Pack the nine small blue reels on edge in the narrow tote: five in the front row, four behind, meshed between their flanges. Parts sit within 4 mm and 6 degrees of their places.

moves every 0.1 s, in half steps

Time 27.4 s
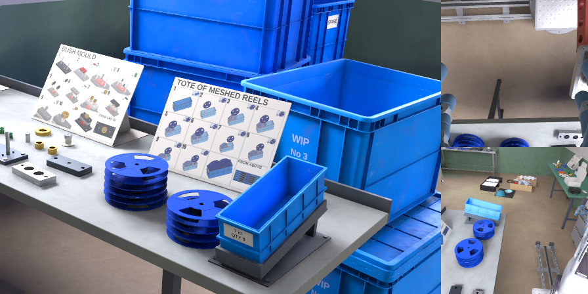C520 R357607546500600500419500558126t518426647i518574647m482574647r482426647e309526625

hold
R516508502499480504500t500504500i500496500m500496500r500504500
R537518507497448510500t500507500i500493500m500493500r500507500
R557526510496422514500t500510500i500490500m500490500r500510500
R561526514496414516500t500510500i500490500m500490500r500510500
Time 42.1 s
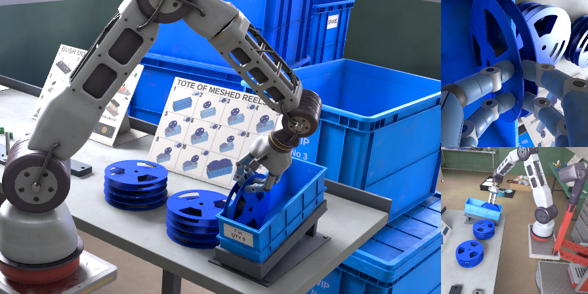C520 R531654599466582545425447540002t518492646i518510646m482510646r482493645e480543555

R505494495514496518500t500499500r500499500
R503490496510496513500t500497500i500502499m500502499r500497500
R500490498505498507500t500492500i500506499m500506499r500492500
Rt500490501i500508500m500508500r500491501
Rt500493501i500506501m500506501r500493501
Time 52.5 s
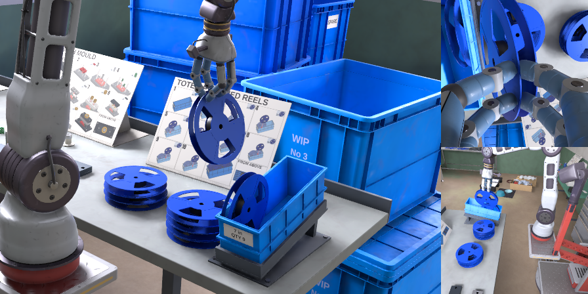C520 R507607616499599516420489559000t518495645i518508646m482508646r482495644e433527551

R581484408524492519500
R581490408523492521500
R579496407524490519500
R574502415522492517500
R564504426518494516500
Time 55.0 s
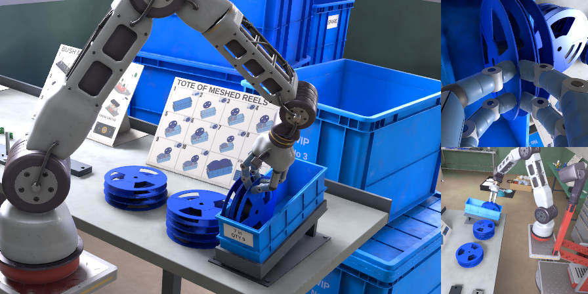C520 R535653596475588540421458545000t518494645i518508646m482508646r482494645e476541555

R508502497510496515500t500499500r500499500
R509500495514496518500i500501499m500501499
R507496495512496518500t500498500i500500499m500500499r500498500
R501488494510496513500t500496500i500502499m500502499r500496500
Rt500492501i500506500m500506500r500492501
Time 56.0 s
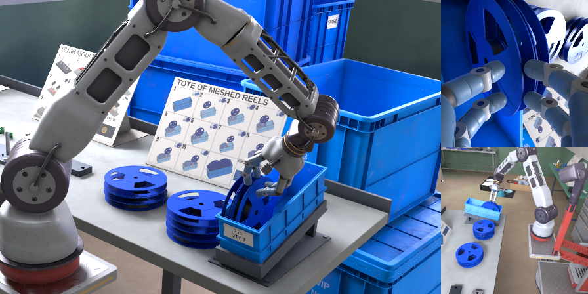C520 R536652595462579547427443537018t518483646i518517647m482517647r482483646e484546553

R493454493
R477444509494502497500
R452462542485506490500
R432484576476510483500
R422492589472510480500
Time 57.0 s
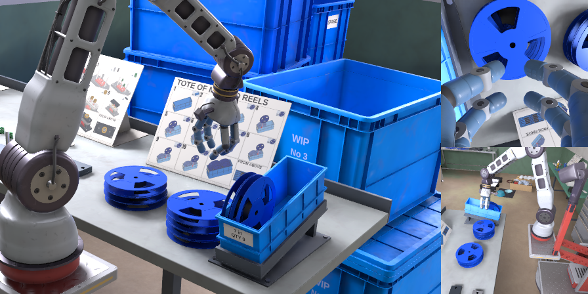C520 R506644626491598518424482562018t518483646i518517647m482517647r482483646e451532564

R420512590474512481500
R420516590472512480500
R420518588472512480500
R422522589472512480500
R422524589474512481500
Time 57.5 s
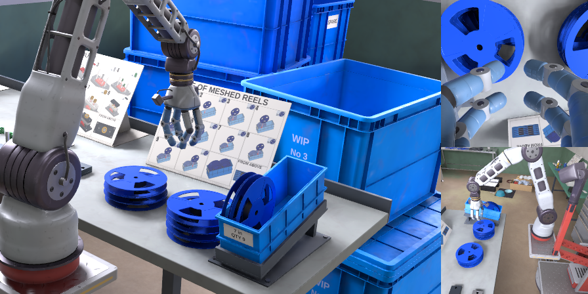C520 R487648647509599494429511570018t518483646i518517647m482517647r482483646e444534579

R422528589472512480500
R422530587472512480500
R424534587472510480500
R424536587474510481500
R424540587473512478500
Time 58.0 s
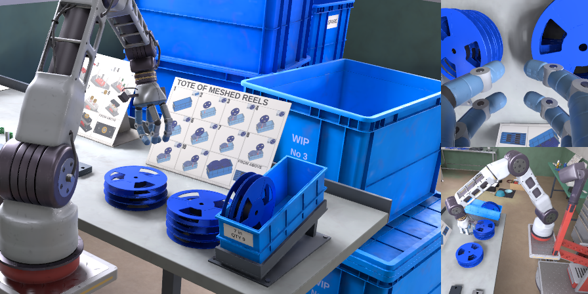C520 R468656669525592469440539570018t518483646i518517647m482517647r482483646e438547606

R424544585473512478500
R425548583472510480500
R427550581472510480500
R431554578474510481500
R438556573476510481500
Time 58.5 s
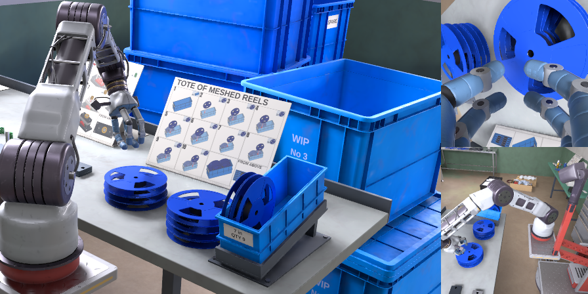C520 R450668688536576446456565562018t518483646i518517647m482517647r482483646e427576634

R455544553482508486500
R476526527489504492500
hold
hold
hold
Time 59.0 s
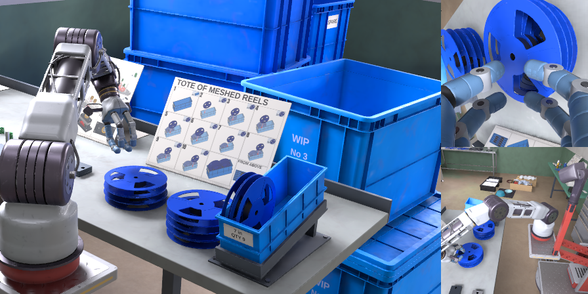C520 R446672693539570440461571559018t518483646i518517647m482517647r482483646e423593643

R497526510
R492554517
R491566519
R494554511
R497542506
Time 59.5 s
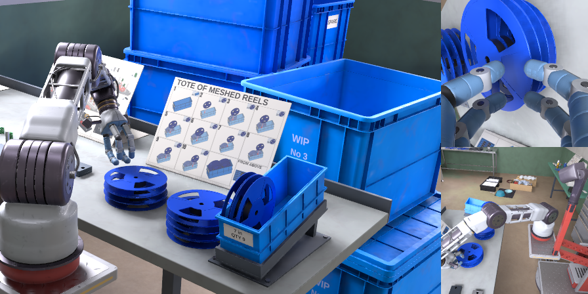C520 R444684697538570440461571559018t518483646i518517647m482517647r482483646e422603646

R498534502
R503524496
R505518491
R508508487
R508504487
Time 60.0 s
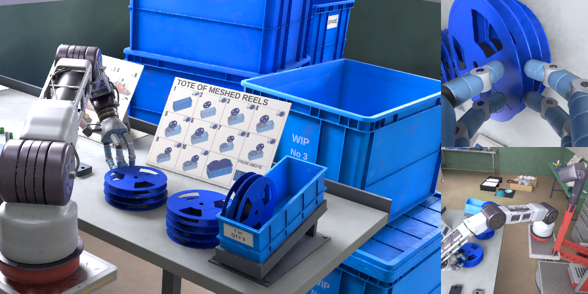C520 R445689695539571440461571559018t518483646i518517647m482517647r482483646e422605647

R509500489
R508500489t500501500i500498500m500498500r500501500
R505500493t500504500i500495500m500495500r500504500
R503498494i500495500
R503498496t500504500i500495500m500495500r500505500
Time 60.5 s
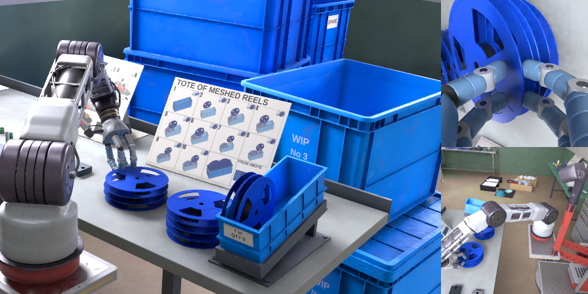C520 R446688693538571441461571559011t518487646i518513647m482513647r482486646e423602646

R502496498t500504500i500494500m500495500r500505500
Rt500504500i500494500m500495500r500505500
Rt500504500i500494500m500495500r500505500
Rt500501499i500496498m500496498r500503498
Rt500505498i500490495m500490495r500509496
Rt500509495i500484491m500484492r500516492
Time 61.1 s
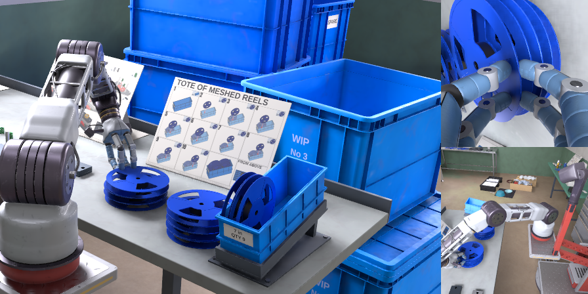C520 R447688693539571440461571559004t518490646i518509647m482510647r482489647e423601646

R502492498t500510495i500483491m500483491r500518491
R505476493i500484492m500484492
R510454487m500484492r500517492
R517436480t500508497
R524422471504500503500m500485493
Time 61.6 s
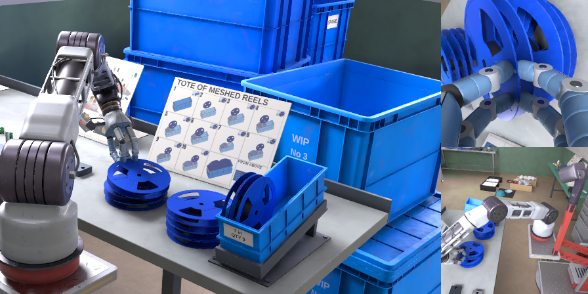C520 R449680690539570440461571559000t518492645i518507646m482508645r482491645e424594643

R531410460509498507500
R538402453515494512500i500487494m500488494r500514494
R543400445518492514500
R546404441520490515500
R550406438522490515500
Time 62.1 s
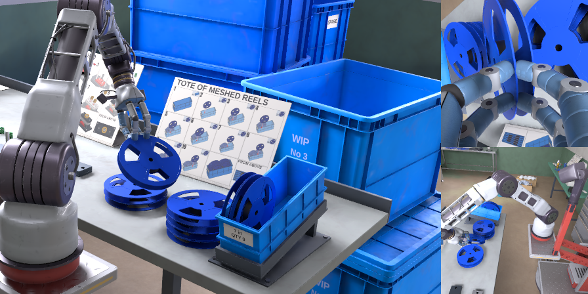C520 R458657678534581452452559565000t518492645i518506645m482507645r482493645e430563625

R552410438522490515500
R555414435522492515500
R557420431520492515500
R560422427520490515500
R560426427520490515500
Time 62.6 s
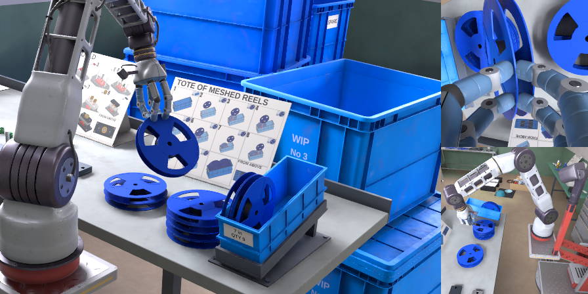C520 R472637662526592471440539570000t518492645i518506645m482507645r482493645e436541596

R562428425522490515500
R564434424522490517500
R567436420522490515500
R567442418520490515500t500509496m500488495r500513494
R567446416520492515500
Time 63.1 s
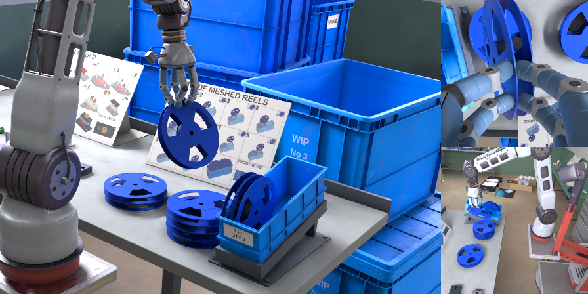C520 R488620643514599492430516569000t518492645i518506645m482507645r482493645e437530568

R571452417520492515500
R572454415520490515500
R574460413520490515500
R574464411522490515500
R574470411522490515500
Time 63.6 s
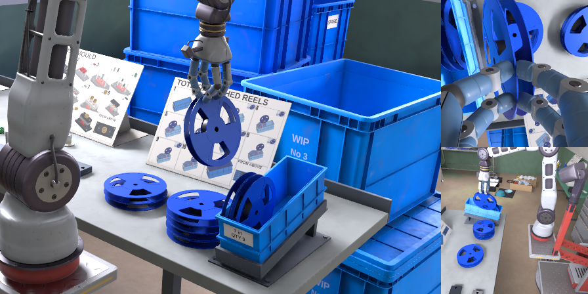C520 R505610622500599512424492564000t518492645i518506646m482507645r482493645e435527554

R574474409520490515500
R576482409520490515500
R579486407520490515500
R576490409522490515500
R576496409521490513500
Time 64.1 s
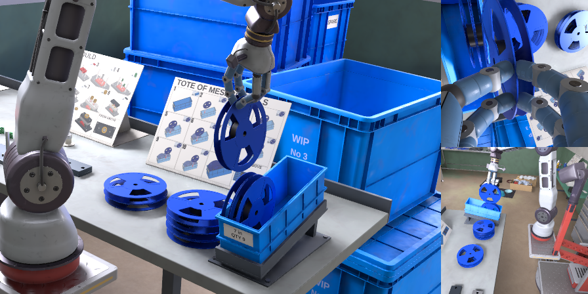C520 R524605600485594530421470554000t518492645i518506646m482507645r482493645e445529551

R569500416519490513500
R560504427517492512500
R543504449513494510500
R522504473
hold
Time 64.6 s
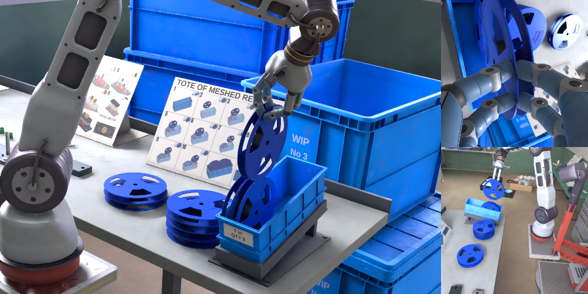C520 R536605585475588541422457545000t518492645i518506646m482507646r482493645e460533548

hold
hold
R499526506497502494500
R498558512493502491500
R502586518493502493500
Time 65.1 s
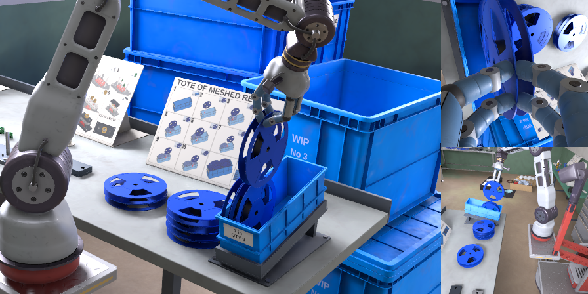C520 R536610585478589539421460546000t518492645i518506646m482507646r482493645e459532549

R508600519
R512608520
R510610519
R508602519
R504592519t500509495i500488494
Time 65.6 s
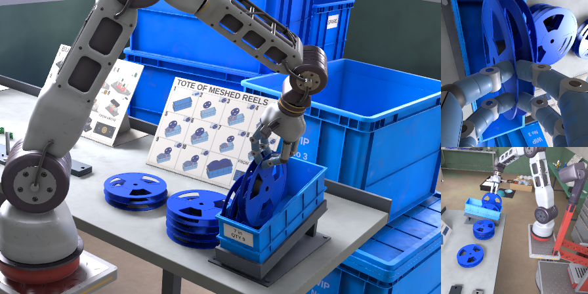C520 R538637590479590537420462547000t518492645i518506646m482507646r482493645e469537552

R502576514
R499564510
R499546506
R499534506502500500500t500507497i500491496m500491496r500510496
R502520500504500503500t500502499i500497499m500497499r500503499
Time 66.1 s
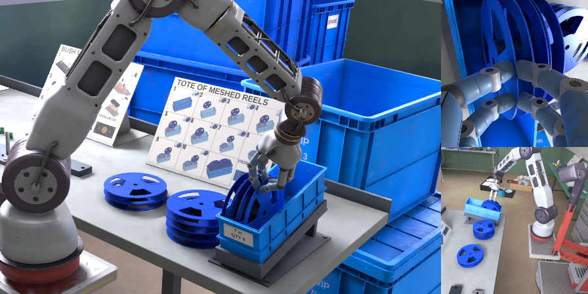C520 R539651593479590538420462547000t518493645i518506646m482507646r482493645e476541554

R504510499507498509500t500499500i500501500m500501500r500499500
R507500495510496513500
R509500495514496518500t500499500i500501500m500501500r500499500
R505494495512496518500t500499500
R503490496510496513500t500497500i500502500m500502500r500497500
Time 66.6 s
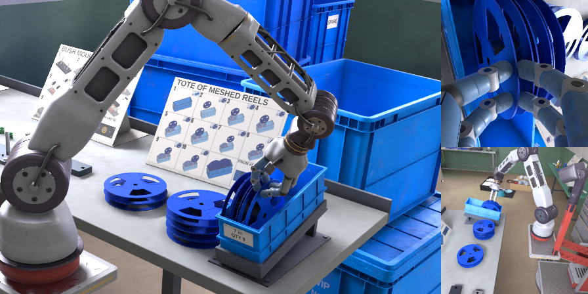C520 R540652592468584544424449541003t518491645i518509646m482509646r482491646e483545553

Rt500493501i500508500m500507500r500493500
Rt500492501i500508500m500508500r500492500
R500500500500500502500t500495501m500506500r500495501
hold
hold
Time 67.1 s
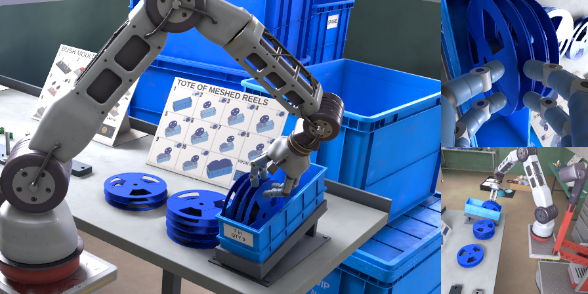C520 R539651592464581546426446539018t518483646i518517646m482517646r482483646e485546552

R497470494
R488444496498502498500
R464446526491506493500
R439476565479510487500
R422494589472512484500
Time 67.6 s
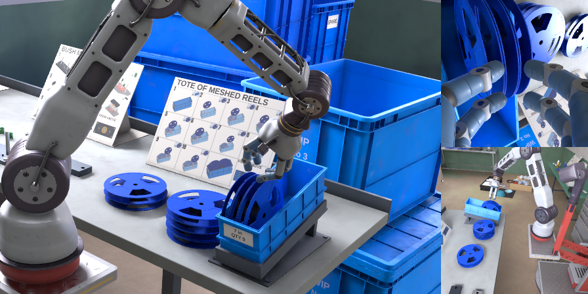C520 R533643597470586542425452545019t518483646i518517646m482517646r482483647e473539554

R417498592472514482500
R417502594472514482500
R417504594472514482500
R419508596472514482500
R417510594472514482500
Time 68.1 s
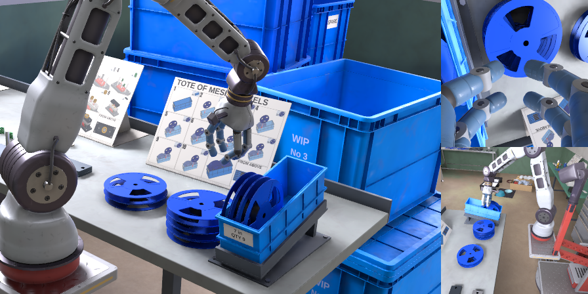C520 R513644620488597521426477563019t518483646i518517646m482517646r482483647e454532563

R417516594472514482500
R419518592472516482500
R421522593472516484500
R419524592472516484500
R419528592472514482500
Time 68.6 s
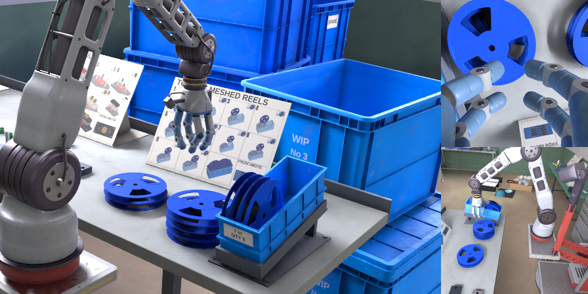C520 R493649642504600496433506574019t518483646i518517646m482517646r482483647e447535579

R419530592472514482500
R421536593472516482500
R422538591472516482500
R422542589472514482500
R424544589472514484500
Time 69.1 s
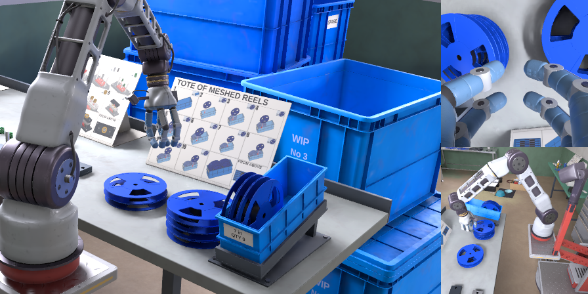C520 R474657664518594470446535576019t518483646i518517646m482517646r482483647e441548606

R426548587472514484500
R426552585472514482500
R426556585470514482500
R429560583472514482500
R436560576474514484500
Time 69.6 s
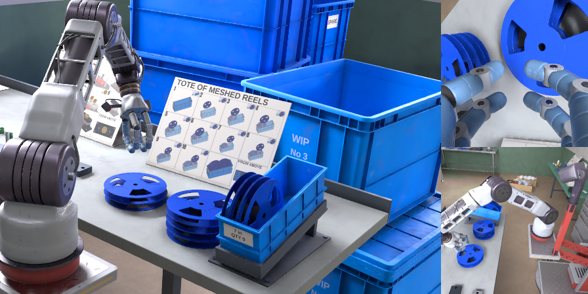C520 R457668683526581448461558571019t518483646i518517646m482517646r482483647e432578635

R445556565476512487500
R467540540485508492500
R486518514
R500498500500500500500
hold
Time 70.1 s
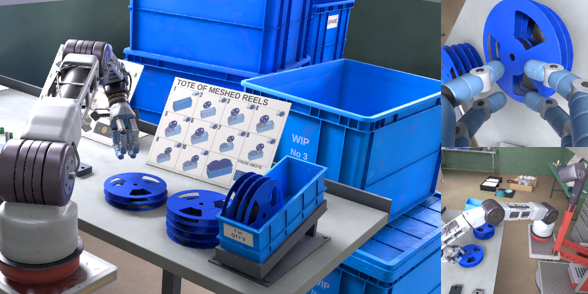C520 R448677694528571435471570565019t518483646i518517646m482517646r482483647e427601645

hold
R497526510
R493554519
R493566519
R496554514
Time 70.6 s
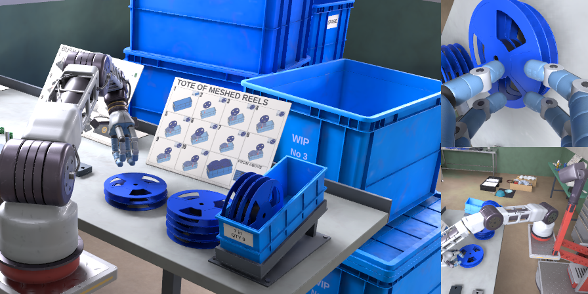C520 R447684696528571435471571564019t518483646i518517646m482517646r482483647e427610648

R497542508
R500534502
R503522494
R505518491
R506508487
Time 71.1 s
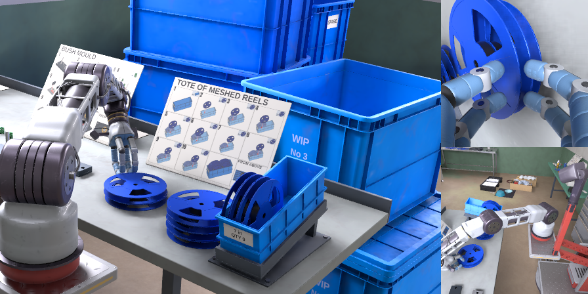C520 R447693697528571435471571564019t518483646i518517646m482517646r482483647e427615649

R506504487
R506500487
R506500489t500501500i500499500m500499500r500502500
R505498491t500505500i500496501m500496501r500505500
Ri500496500r500505500
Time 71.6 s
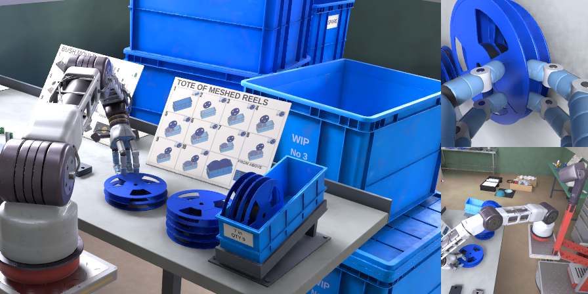C520 R449693694528571435471571565016t518484646i518516647m482516646r482485647e428610648

R500500498t500505500i500495500m500495500r500505500
R500498498t500505500i500494500m500494500r500505500
R500496498t500505500m500494500r500505500
Rt500505500i500499500m500499500r500501500
Rt500502499i500495498m500495498r500505498
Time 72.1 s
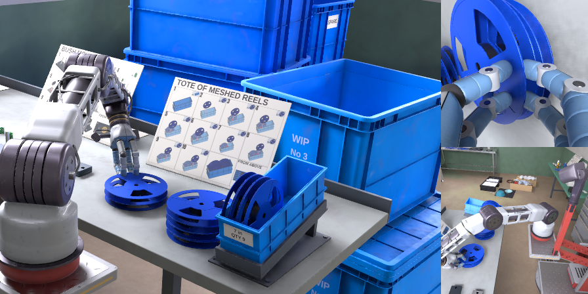C520 R449693693528571435471571565005t518491647i518512648m482511648r482489648e428609648

Rt500505497i500488495m500489495r500511495
Rt500509495i500482491m500482491r500517492
R502492498t500510495i500482491m500481491r500518491
R505476495m500482491
R510454487t500508496
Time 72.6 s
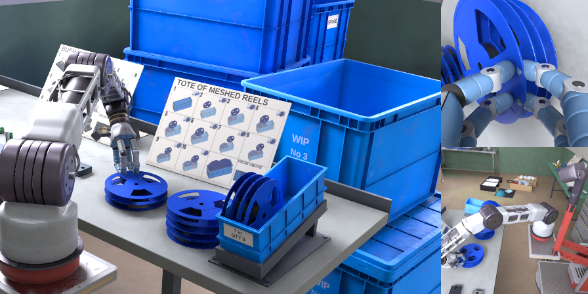C520 R449691693529570435471571564000t518493645i518510646m482510647r482491646e428608647

R517434478i500484493
R526416467504498503500i500485493m500484492
R534404458509494505500i500486494m500486493r500515493
R541396451517492508500
R543396445521490511500
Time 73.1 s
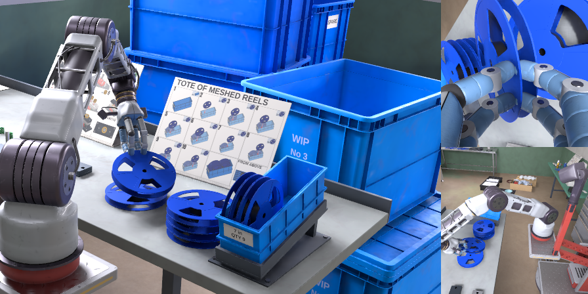C520 R455673685528574439467567566000t518494645i518508646m482508646r482493645e431581637

R548400440523488513500
R548404438522488515500
R553406434522488515500
R555410433523488513500
R558414429523488513500
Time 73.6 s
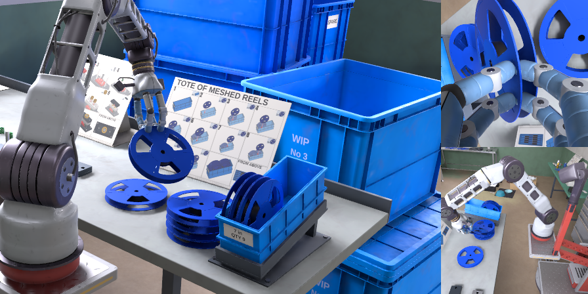C520 R469647669523589460452546575000t518494645i518508646m482508646r482493645e437550610

R560418427523488513500
R562422425523488513500
R562424423523486513500
R565430420521486513500
R567432418521488513500
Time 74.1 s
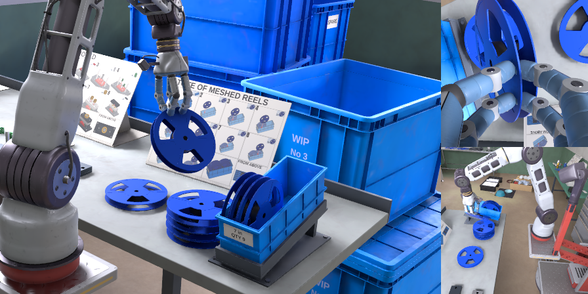C520 R484628650516597481439524575000t518494645i518508646m482508646r482493645e439534581

R569438418523488513500
R570440414523488513500
R572446413523488513500
R572452411523488513500i500486493m500485493r500513494
R574456411523488513500
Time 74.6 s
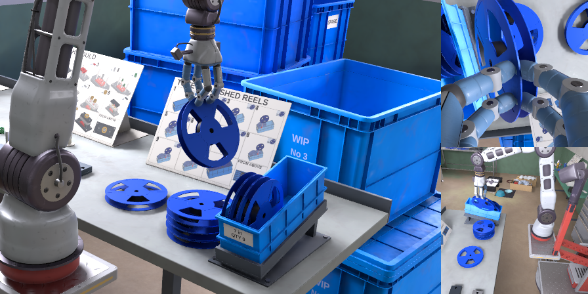C520 R501614629504600502430501571000t518494645i518508646m482508646r482493645e437528559

R574460409521486513500
R576466409521486513500
R577472405523486513500
R579480405523488513500
R579484405523488513500
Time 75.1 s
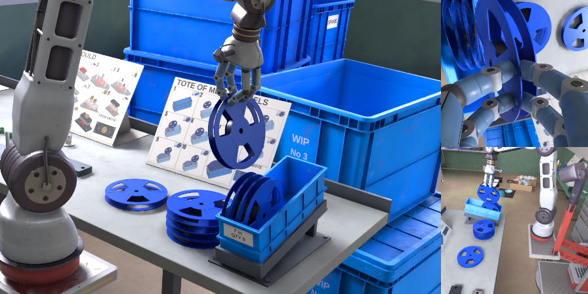C520 R520606607491597522424479561000t518494645i518508646m482508646r482493645e442528552

R579490405521488513500
R577496405521488513500
R572500413519488511500
R562504423517490510500
R545504445513492508500
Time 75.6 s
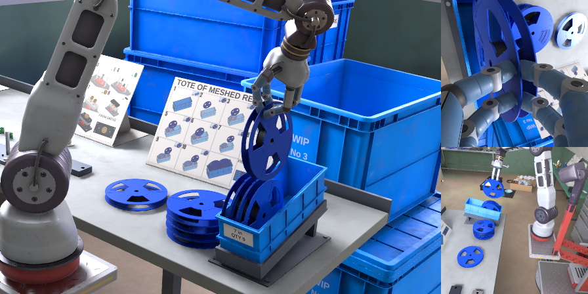C520 R538604585478590538421461548000t518494645i518508646m482508646r482493645e459532549

hold
R505500495
hold
hold
R501534506503498504500
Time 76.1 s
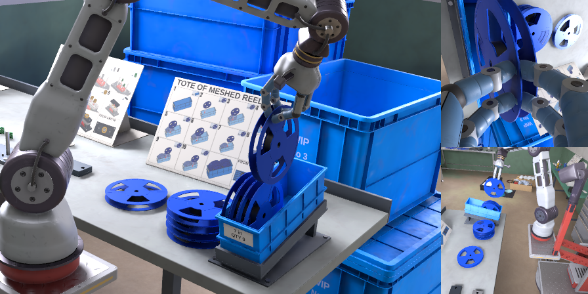C520 R541605582476588540421458545000t518494645i518508646m482508646r482493645e463534547

R505568511507498509500
R510598515
R510602517
R511608522500500500500
R510608519
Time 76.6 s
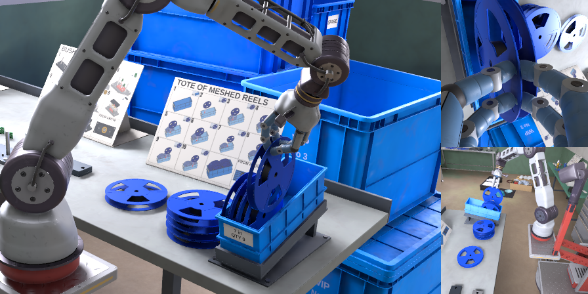C520 R542627586471586542423453543000t518494645i518508646m482508646r482493645e473538549

R508602519
R502592516
R500578514
R501564510
R501546508
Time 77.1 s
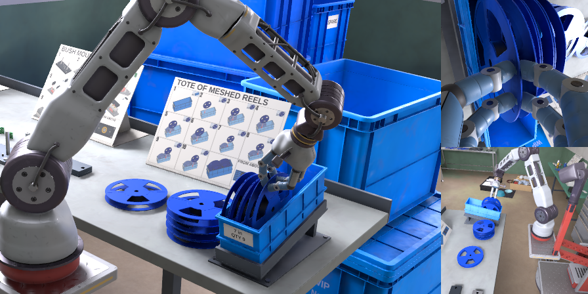C520 R543649590471586542423453543000t518494645i518508646m482508646r482493645e482544552

R499534504500500500500t500506498i500489495m500488494r500509496
R500518500503498504500t500502499i500496498m500496498r500503499
R504510499507498509500t500499500i500501500m500501500r500499500
R509502495510496513500
R509500495514496518500t500499500i500501500m500501500r500499500
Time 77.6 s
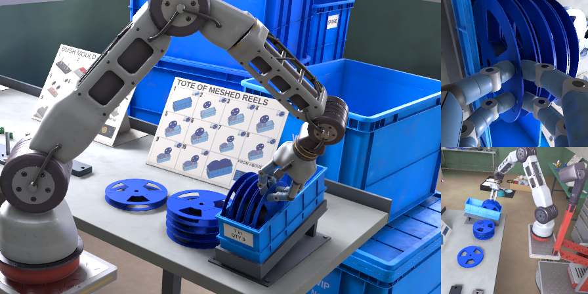C520 R544654590466583545425447540002t518493645i518510646m482510646r482492646e488548552

R505496495512496518500t500499500r500499500
R501490496510496513500t500497500i500502499m500502499r500497500
Rt500492500i500506499m500507499r500492500
R500496498t500490501i500507500m500508500r500491501
R500498500500500502500t500494501m500505501r500494501
